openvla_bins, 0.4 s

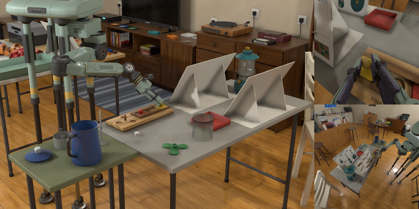R 14 -20 2376, 73 69 2, -30 35 -89, 22. Base. Camera 920, 0 -93 -37

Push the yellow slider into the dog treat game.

122 130 123 130 128 128 21 128 128 128
